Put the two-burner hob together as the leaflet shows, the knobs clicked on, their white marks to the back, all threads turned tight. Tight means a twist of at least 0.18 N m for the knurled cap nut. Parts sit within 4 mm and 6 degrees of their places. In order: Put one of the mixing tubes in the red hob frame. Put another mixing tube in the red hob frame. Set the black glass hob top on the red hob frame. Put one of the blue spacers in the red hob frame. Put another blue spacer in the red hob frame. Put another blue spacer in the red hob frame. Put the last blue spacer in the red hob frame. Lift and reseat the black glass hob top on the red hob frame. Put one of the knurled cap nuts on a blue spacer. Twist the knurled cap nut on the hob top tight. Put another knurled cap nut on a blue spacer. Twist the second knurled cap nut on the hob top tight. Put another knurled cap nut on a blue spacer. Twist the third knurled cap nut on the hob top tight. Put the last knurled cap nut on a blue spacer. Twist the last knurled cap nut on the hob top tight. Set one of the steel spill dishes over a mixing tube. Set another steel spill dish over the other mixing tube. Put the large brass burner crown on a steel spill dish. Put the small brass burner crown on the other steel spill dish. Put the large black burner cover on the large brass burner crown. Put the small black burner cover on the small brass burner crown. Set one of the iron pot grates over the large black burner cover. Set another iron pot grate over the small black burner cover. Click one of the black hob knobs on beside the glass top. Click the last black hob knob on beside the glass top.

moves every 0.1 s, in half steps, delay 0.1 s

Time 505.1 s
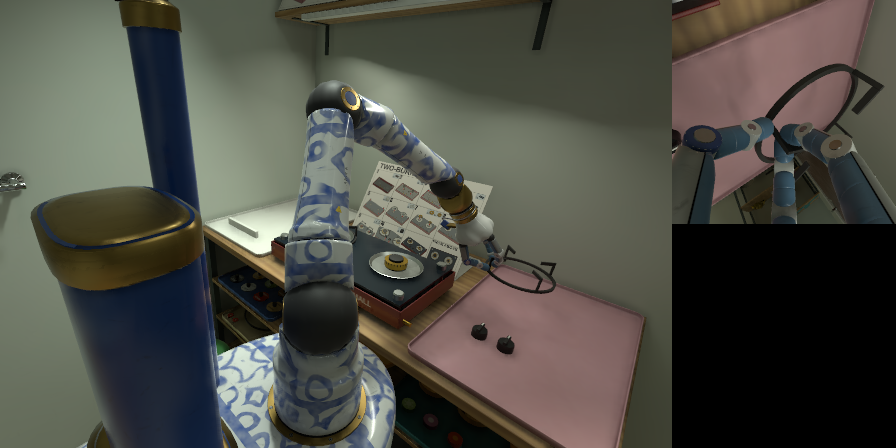C522 R597599437559581500581441499003t500481645i504502646m495502645e493510403

R398492522
R396490524
R398490522
R398492522
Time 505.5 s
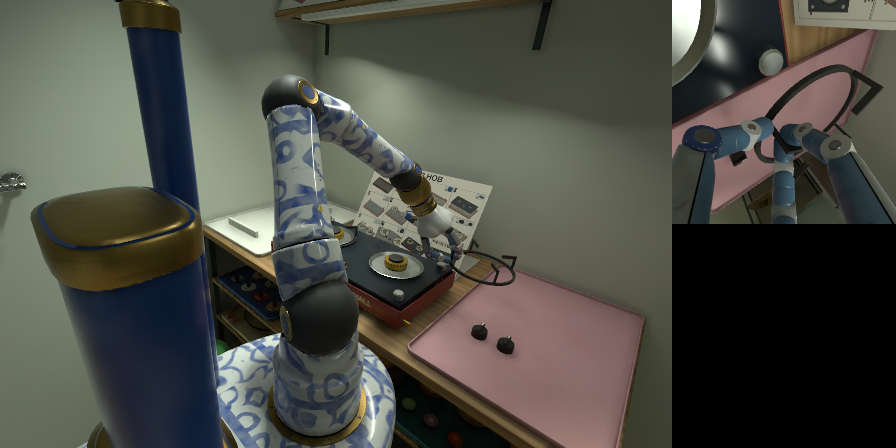C522 R571597443559581500581441499003t500481645i504502646m495502646e476509398

R398492522
R398490522
R398490522
R398490522498498499500
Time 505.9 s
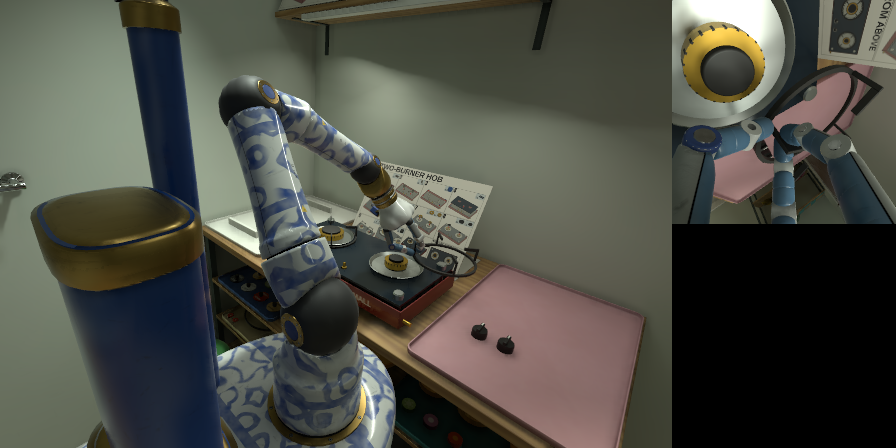C522 R551595447559580500580441499003t500481645i504502646m495502646e462511391

R399492523
R410496521500500500500
R438510514t500507498i488492491m512494492
R467518508
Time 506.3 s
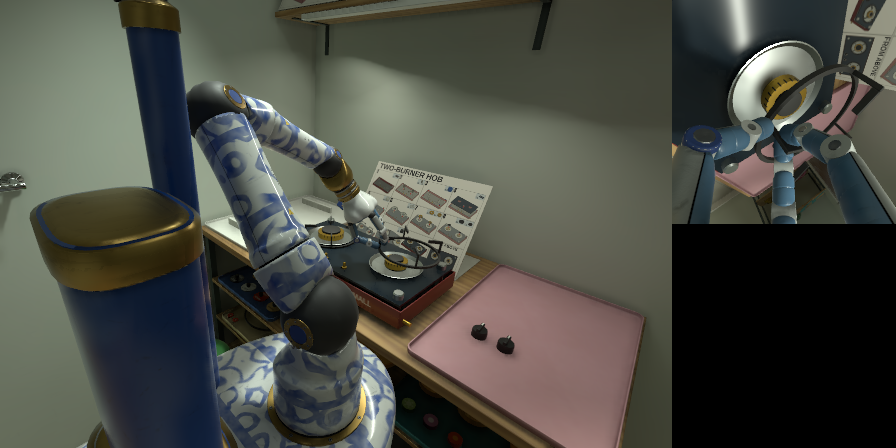C522 R531594451559580501580441500003t500481645i504502646m495502646e453514386

R485514504
hold
hold
hold
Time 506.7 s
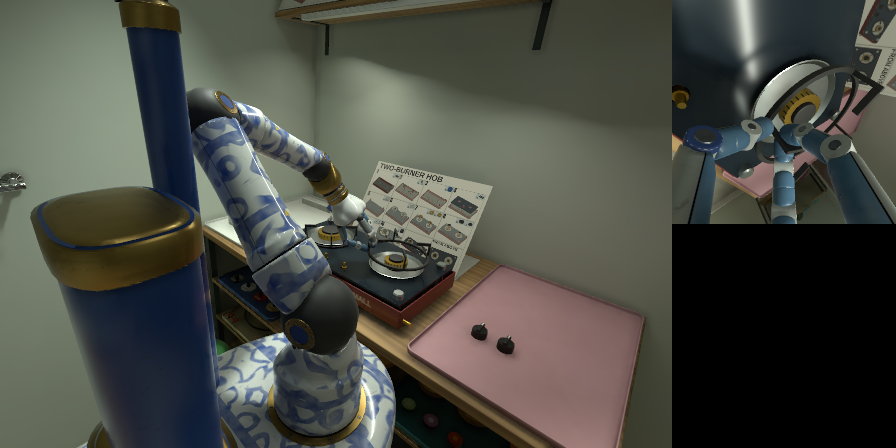C522 R528597452559580500580441500003t500481646i504502646m495502646e452515387

R497512500498500496500
R494526501499498492500
R496528502
R497522500500500497500
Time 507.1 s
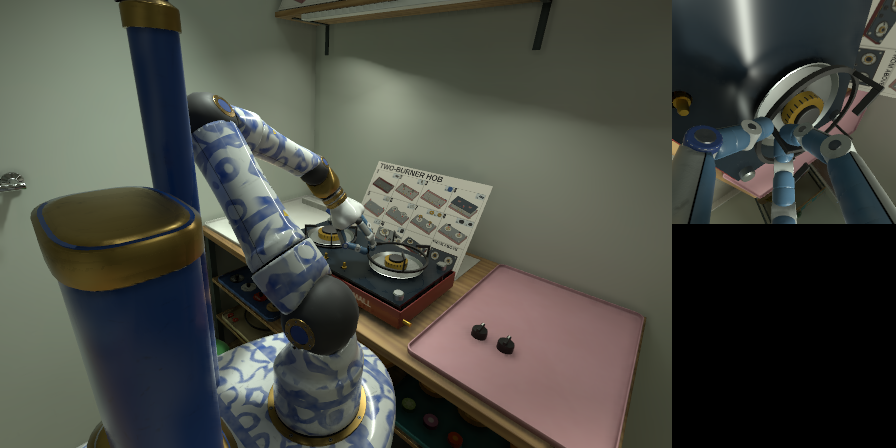C522 R527601452562579500579438501003t500481646i504502646m495502646e449518388

R500516500
R500512500
R501510498
R500510500
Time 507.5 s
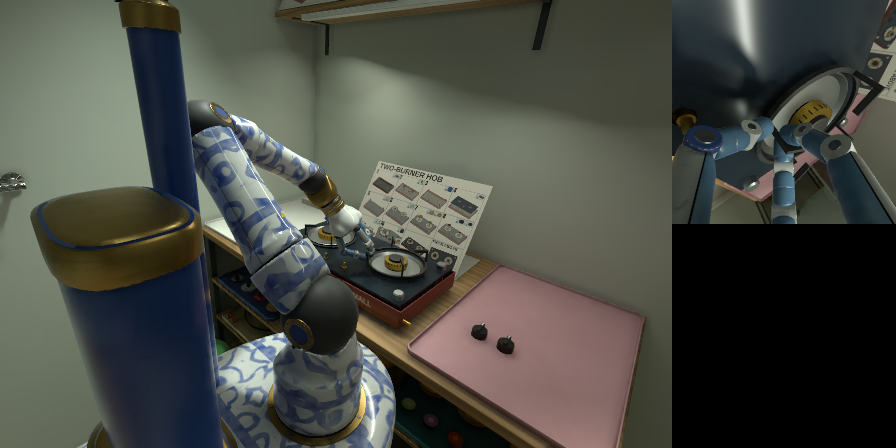C522 R527605452562578500578438501003t500481646i504502646m495502646e448520390

R499510502
R499508502
R500504500
hold
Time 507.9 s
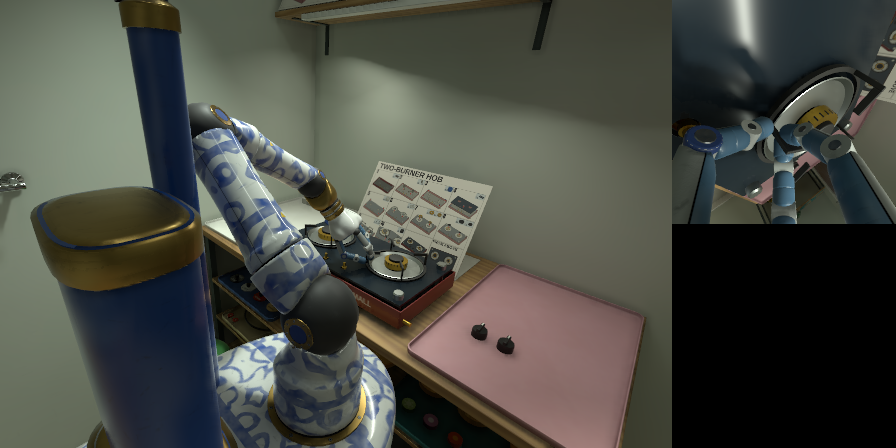C522 R527607452562578500578438501003t500481646i504502646m495502646e448521391

hold
R500500500t499505498i491494493m509495494
Rt500502499i497498498m503498498
Rt500499500i501500500m499500500
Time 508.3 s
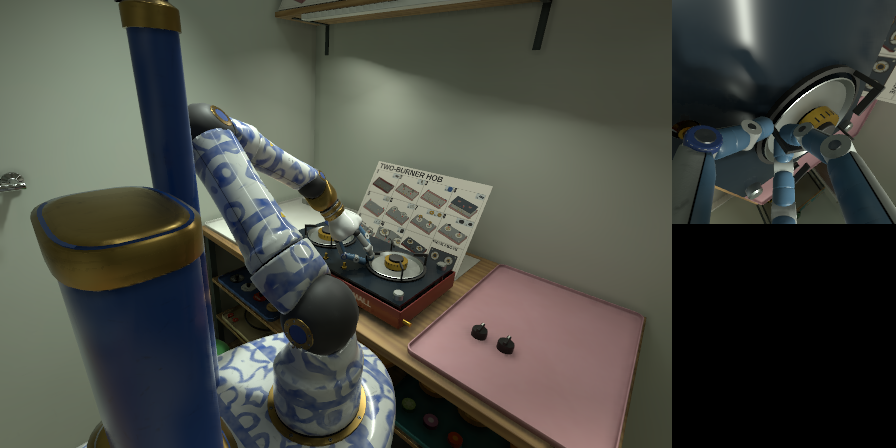C522 R527607452562578500578438501003t500480646i504502646m495502646e448521391

Rt500499500i501501500m499501500
Rt500498500i501501500m499501500
Rt500498500i501501499m498501499
Rt500495500i505503499m494504499
Rt500495500i511507499m488508500
Rt500497501i513508500
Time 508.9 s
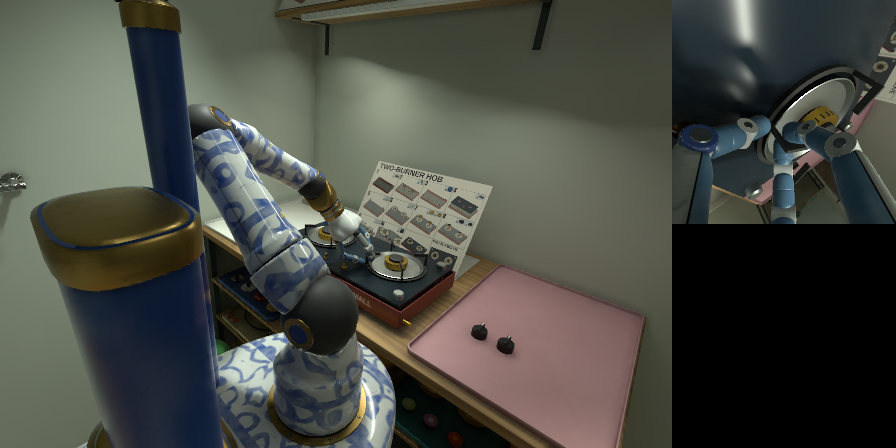C522 R527607452562578500578438501017t500475646i510505645m489506645e448521391

Rt500500501i508505501m494504501
Rt500502500i503502501m498501501
Rt500504500
Rt500504500
Rt500504500
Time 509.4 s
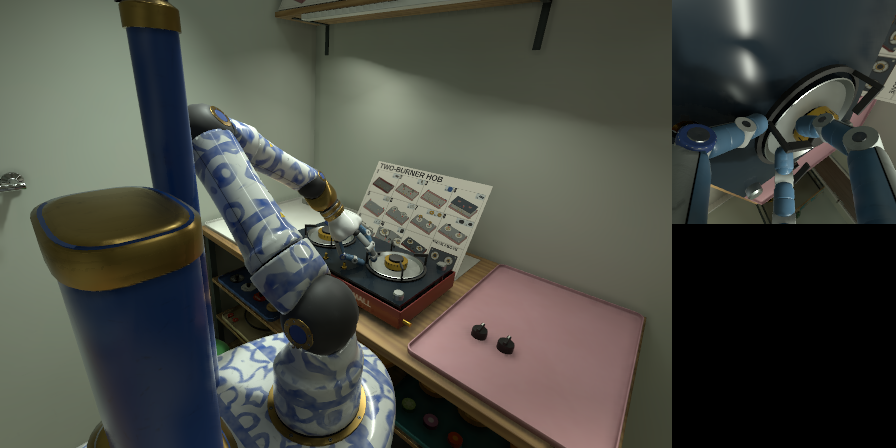C522 R527607452562578500578438501026t500478647i518510646m482510646e448521391

hold
Rt500502500
R498498499t500499500i502501500m498501500
R494492498t500498500
R488482499
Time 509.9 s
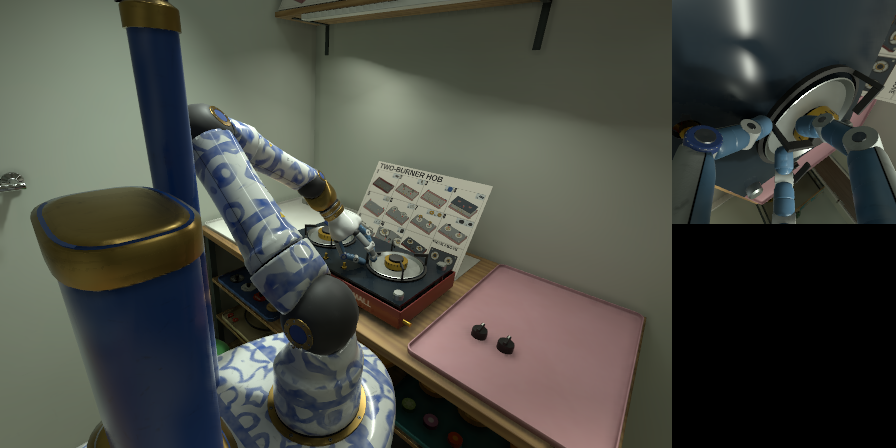C522 R526606452562578500578438501028t500478647i519511646m481511646e448521390

R487468501
R490456500
R491458499
R493468500
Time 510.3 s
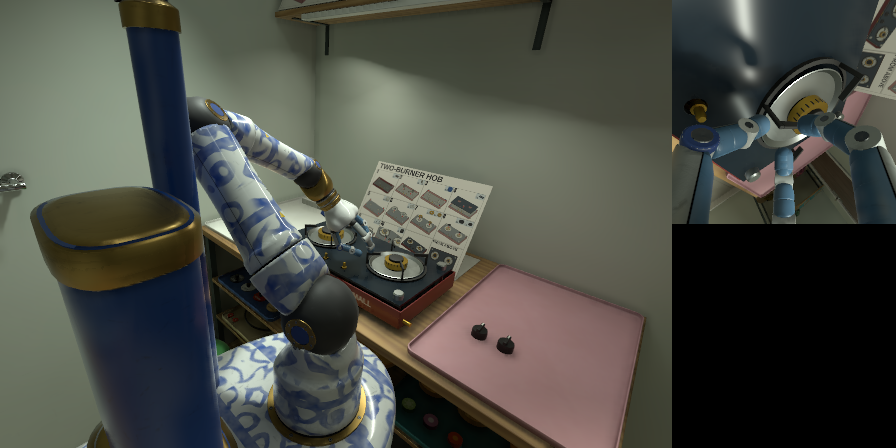C522 R524598452562578500578438501029t500477647i519511646m480511647e448518386

R497482500
hold
hold
hold
R505480496t500494500i505503500m495503500
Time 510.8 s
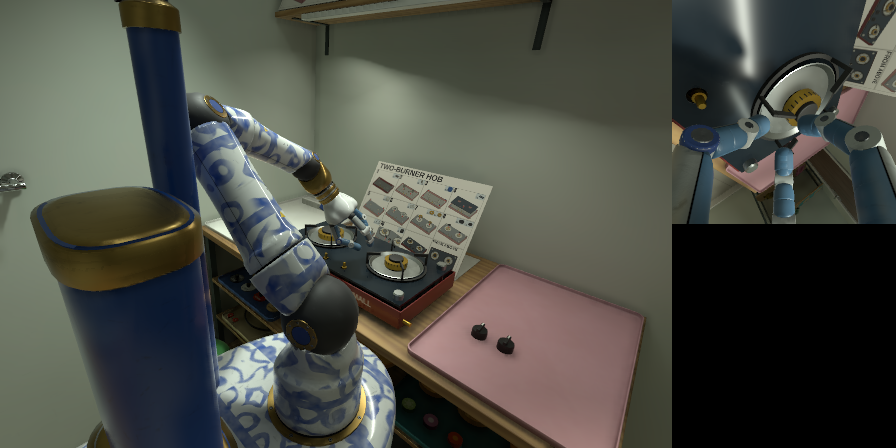C522 R523596452562578500578438501029t500477647i520511646m480511647e448517385

R515462489500502503500t500491500i508505500m492505500
R540472469506508512500
R567492452510516520500
R581502443511518525500
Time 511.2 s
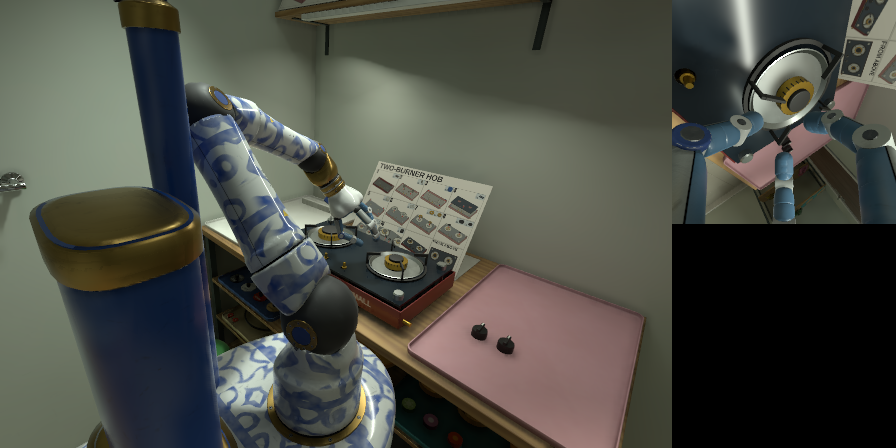C522 R530590448557582500582443495045t500469647i526515646m474515647e456509381

R585506441511518525500
R585506438510520524500
R585506438508520523500
R585506438508520523500
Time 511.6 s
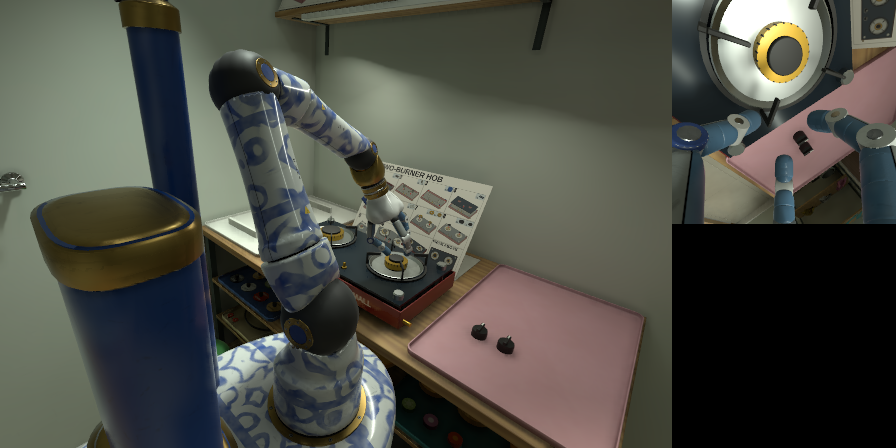C522 R551592433538592500590463477047t500468647i527516646m473516647e476500379

R585504438508520523500
R586504439507522525500
R586504439505522524500
R586504439504522522500
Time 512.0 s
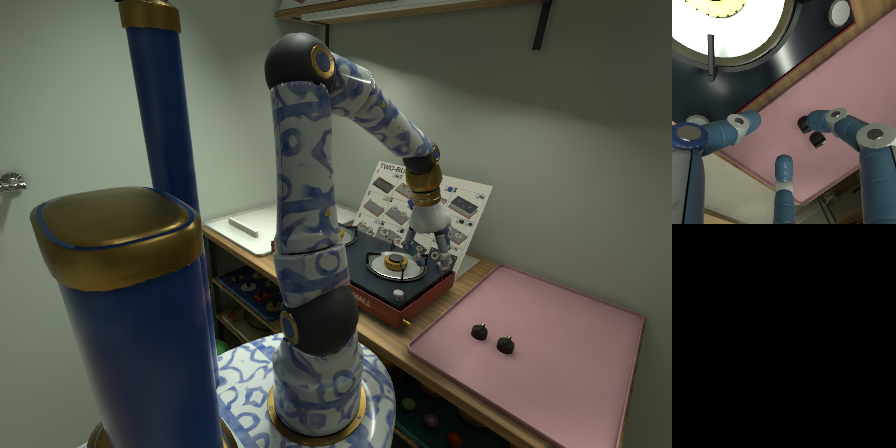C522 R567593421522598500590480462048t500468647i527516646m473516647e494497379

R585506438504522522500
R580518444504522522500
R567536452502518521500
R542560469499510512500
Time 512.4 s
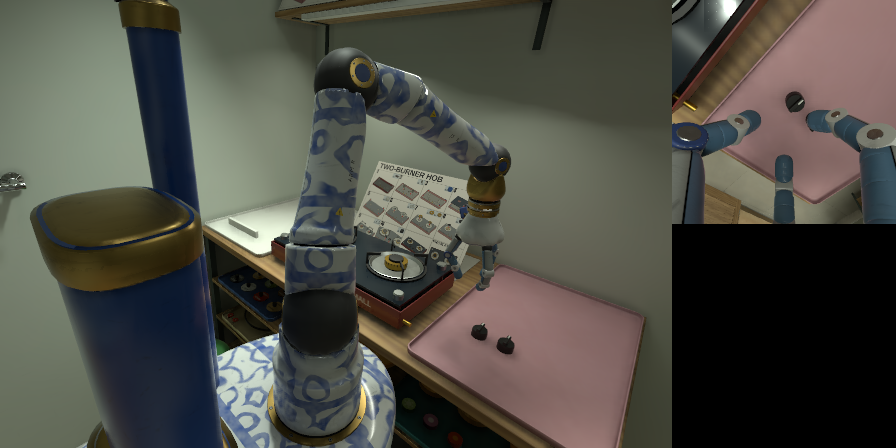C522 R584597408504600500585497448048t500468647i527516646m473516647e511503391

R522578484e539532541
R507568493e522524531
R501546498e513514517
R501522498e505506506
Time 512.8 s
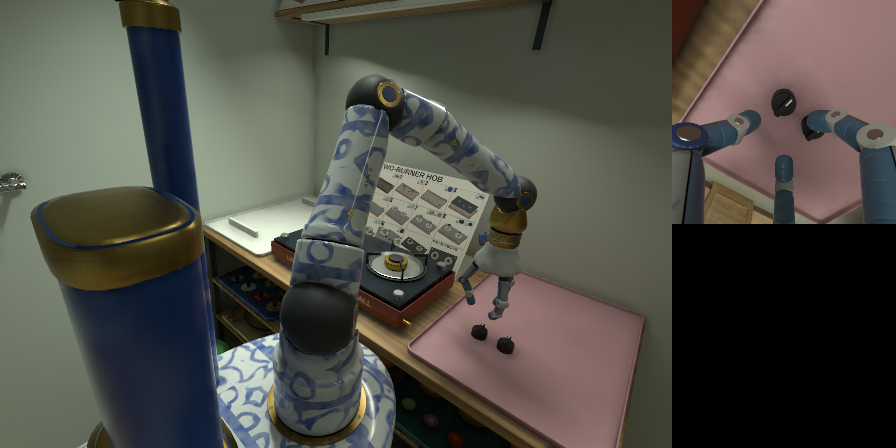C522 R589612405500600500584500445048t500468647i527516646m473516647e518509398

R500506500e499500502
Re498500499
hold
R500502500
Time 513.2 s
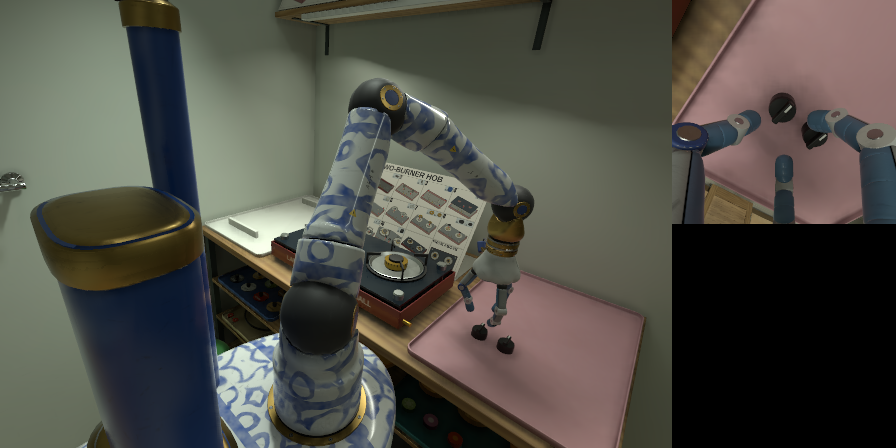C522 R589614405500600500584500445048t500468647i527516646m473516647e518509398

R499516502502502501500
R499530502
R502534501
R500534503
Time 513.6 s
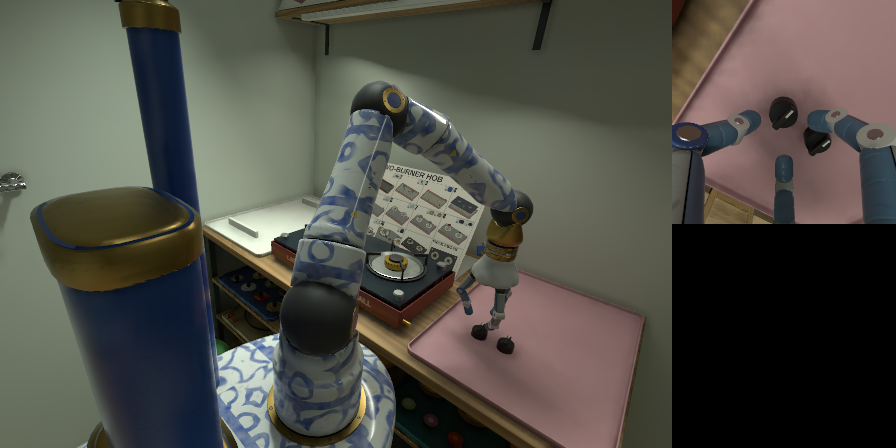C522 R589618405500600500583500444048t500468647i527516646m473516647e520511400

R500534500
R500532500
R500524500
R500516500
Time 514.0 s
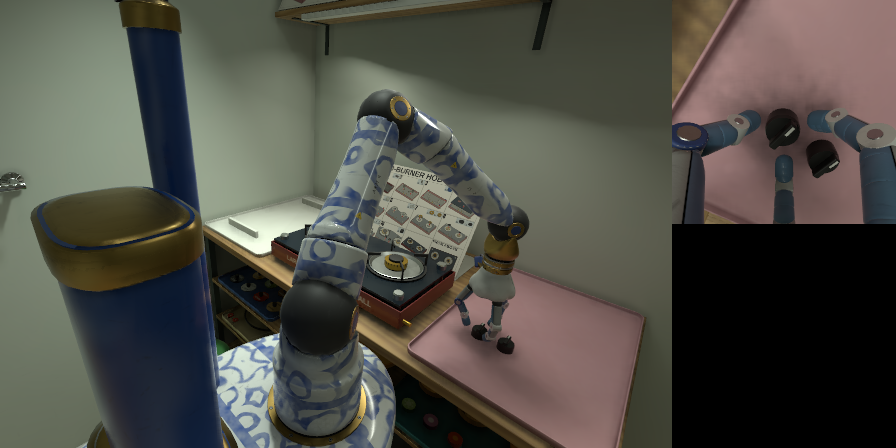C522 R589626406500600500583500444048t500468647i527516646m473516647e523514402

hold
hold
R500500500t500503500i498499500m502499500
Rt500508500i493496500m507496500
Rt500512500i490494500m510494500
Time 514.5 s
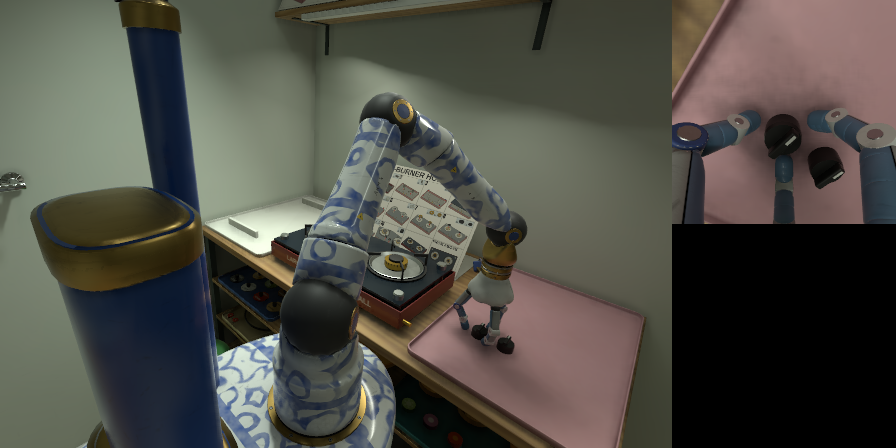C522 R589627406500600501583500444045t500470647i527516646m473516647e523514402

Rt500512500i490494500m510494500
Rt500511500i490494500m510494500
Rt500504498i494496497m507496497
Rt500510494i486492491m514492491
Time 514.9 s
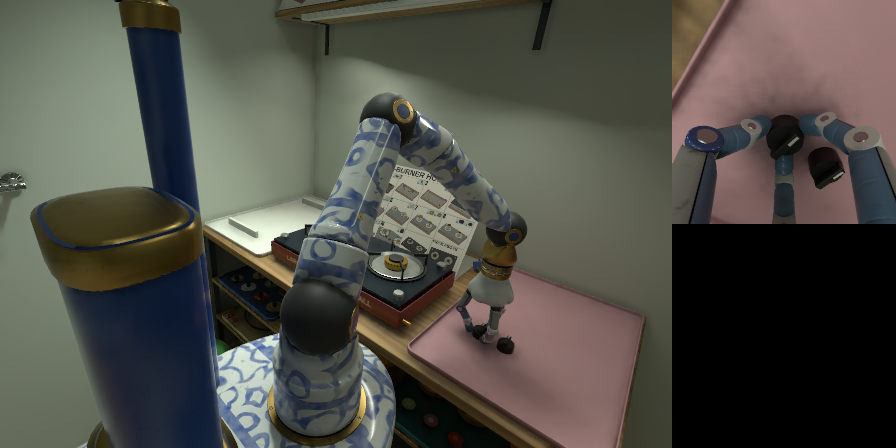C522 R588627406500600501583500444028t500479648i520512648m480512648e523514402

Rt500515490i480488486m521488486
Ri481489488m519489488
Rt500514493i481490490m518490490
hold
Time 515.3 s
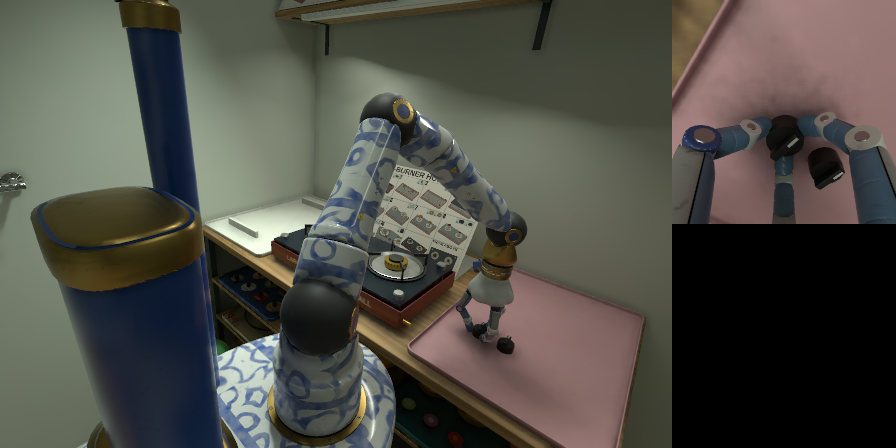C522 R589627406500600501583500444026t500480646i519511646m482511646e523514402

hold
R500476500
R498448499
R498424499e468472479
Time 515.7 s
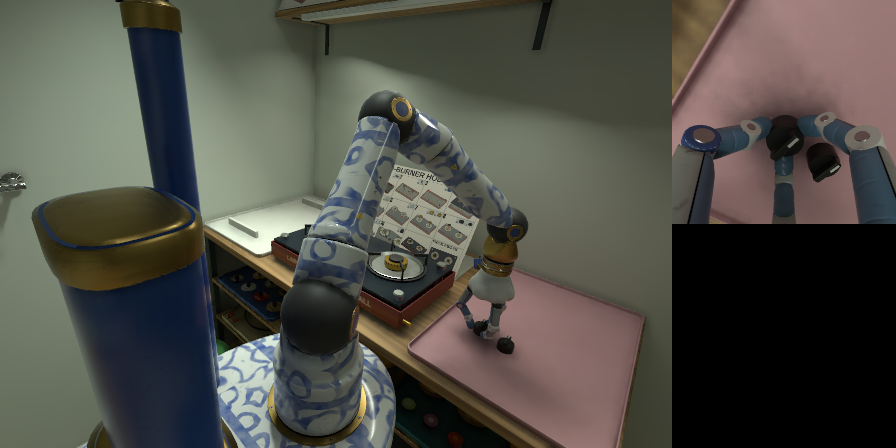C522 R588622406500600501583500444026t500480646i519511646m482511646e521512400

R500408500e464468474
R492402504e462466467
R480404510
R455424524
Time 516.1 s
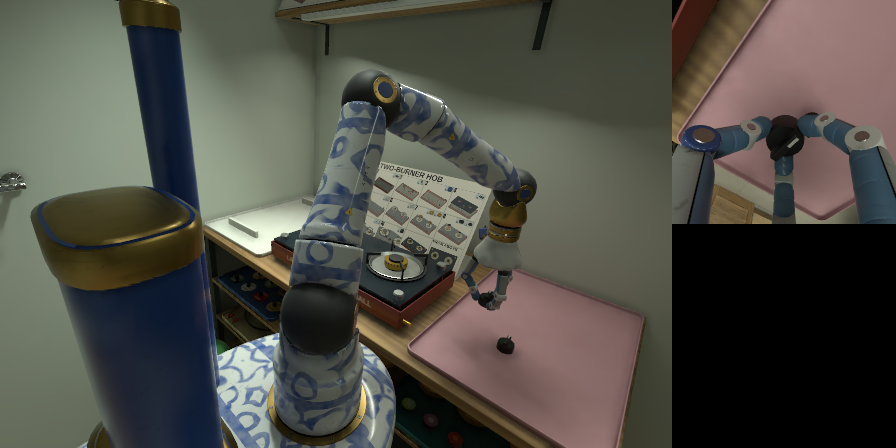C522 R586600407501600501583500445026t500480646i519511646m482511646e512504392

R432448539
R419472547
R414490551
R411498554
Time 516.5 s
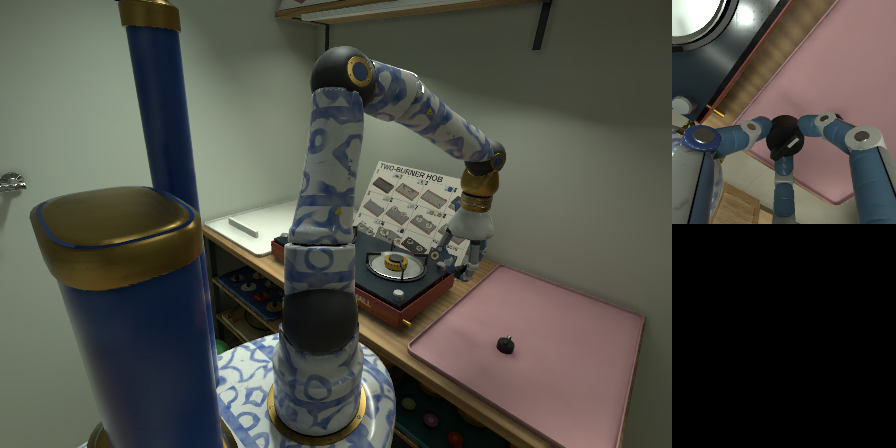C522 R570593417501600500583499445026t500480646i519511646m482511646e501499384

R411498554e460492481
R412498553e462496485
R410498553e466496485
R411498554
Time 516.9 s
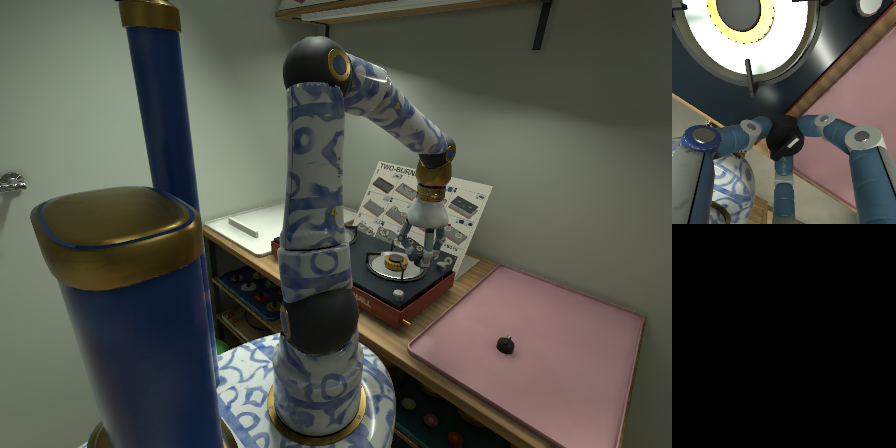C522 R549592429501600500583499445026t500480646i519511646m482511646e492497380

R412498553
R412498553
R412496553
R412496553
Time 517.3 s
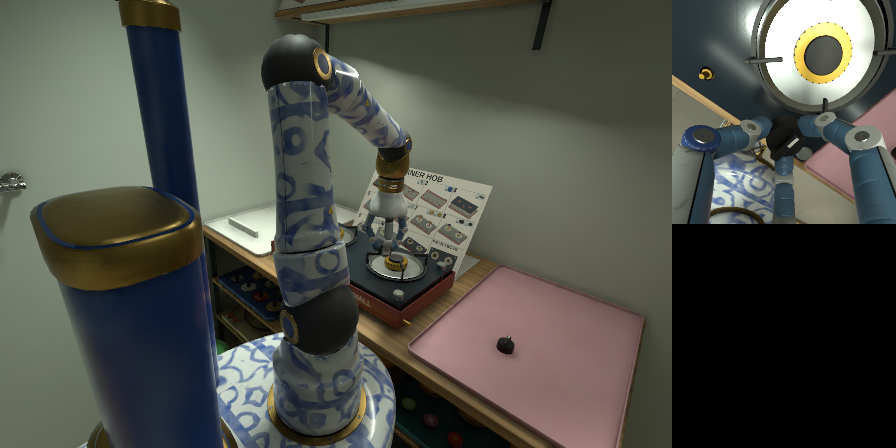C522 R529592441501600500583499444026t500480646i519511646m482511646e485498379

R412498553
R411498554e458516517
R412498553e457520518
R418506549e460520521
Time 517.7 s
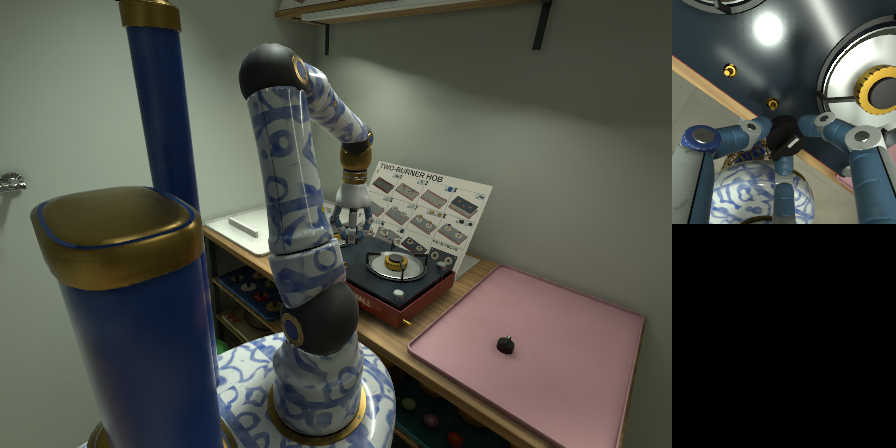C522 R507592454501600500583499445026t500480646i519511646m482511646e476501383

R428518542e465522524
R457530525
R486536509
R500522500
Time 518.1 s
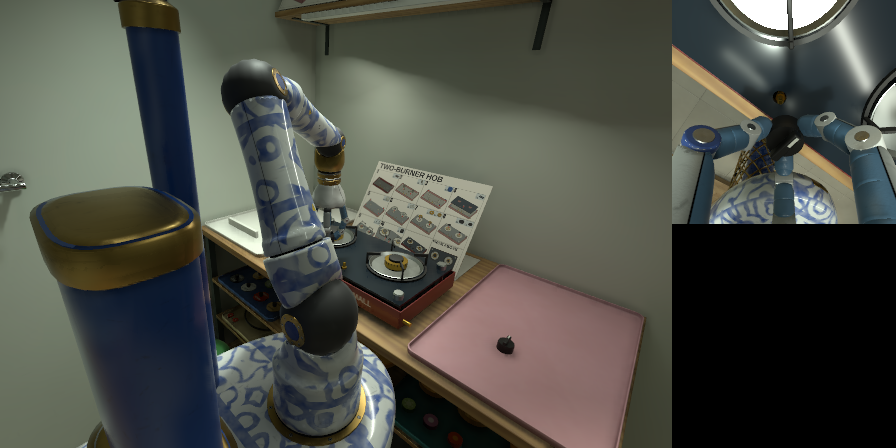C522 R499598458501600499583499445026t500480646i519511646m482511646e470505388

R503506500
hold
R500500500
R500502500t500517492i477488487m522488487
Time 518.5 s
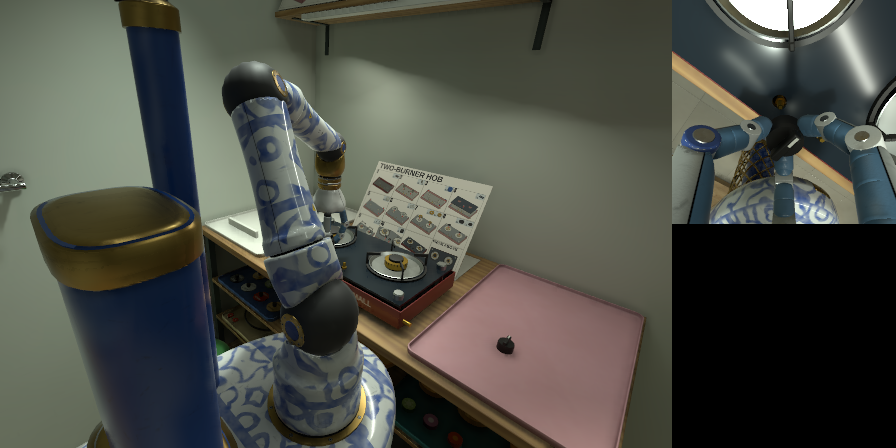C522 R499599458500600500583500445026t500480646i519511646m482511646e470506388

R497514508t500522489i471485482m527485482
R495526514499502502500t500522488i471485481m528484481
R495530514i471484480
R499526509
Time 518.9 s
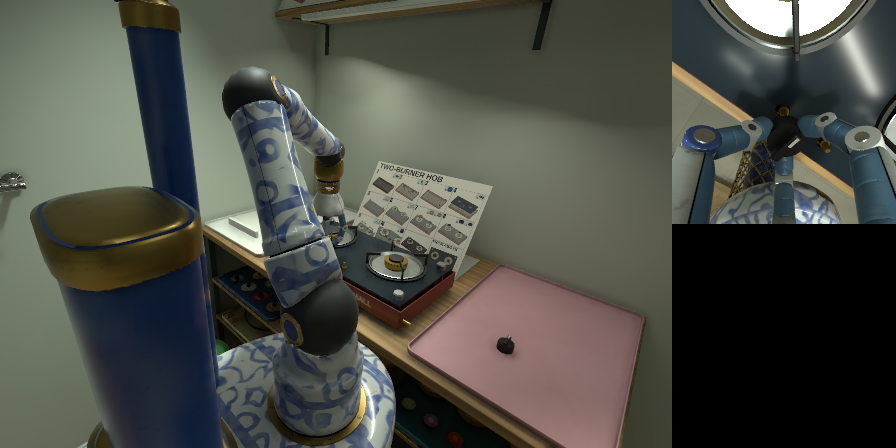C522 R498604461499600499583500444026t500480645i519511646m482510646e469508392

R499518504500500500500
R499512502
R500510500
R501508498
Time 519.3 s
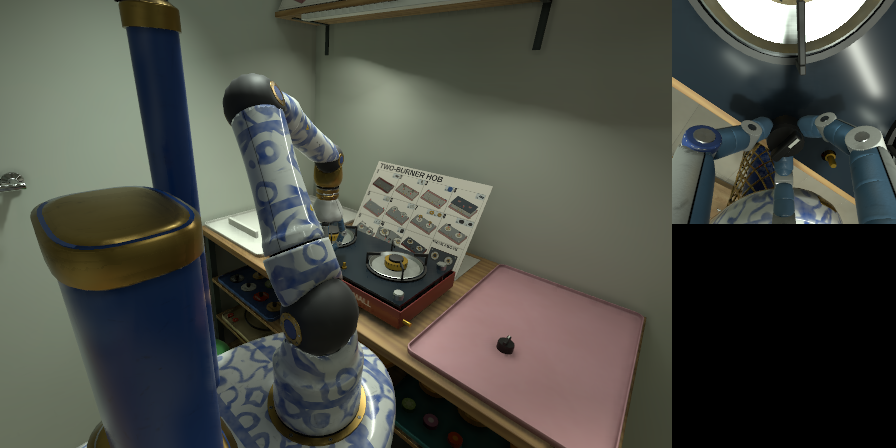C522 R498607461499600499583500444025t500481645i519511645m482510646e468510394

R500504500
R500502500
hold
hold
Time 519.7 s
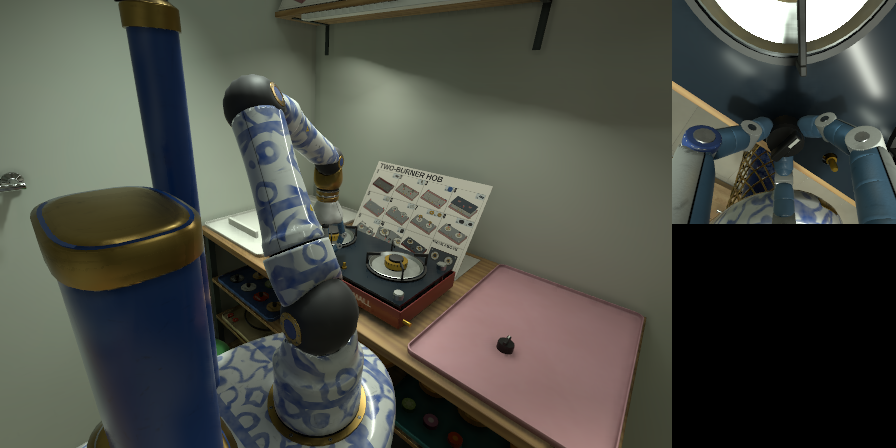C522 R498608461499600499583500444025t500480645i519511645m482510646e468510394

R500502500m529485480
R500506500
R500508500
R500508500
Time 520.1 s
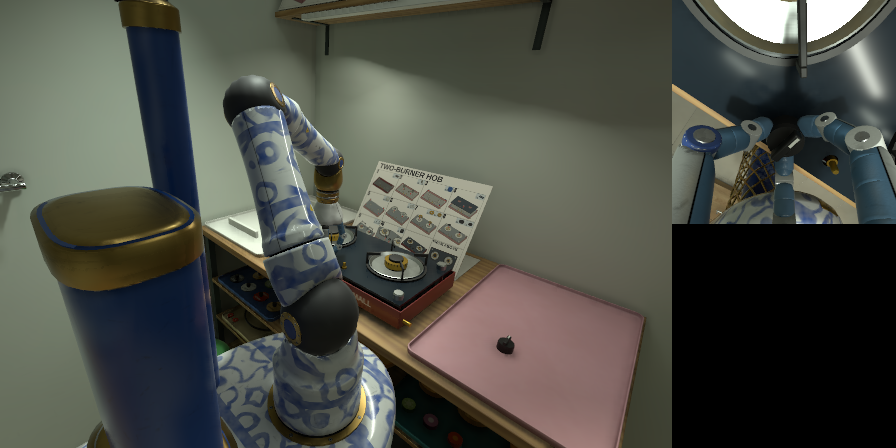C522 R498609461499600499583500444025t500481645i519511645m482511645e468510395

R500508500
R500508500
R500512500
R500514500
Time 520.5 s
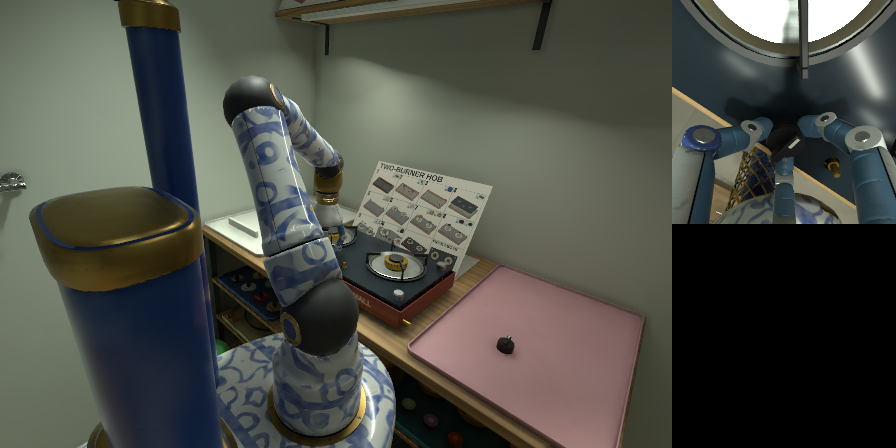C522 R498610461499600499583500444025t500481645i519511645m482511645e468510395

R500514500
hold
hold
R500502500
R500494500
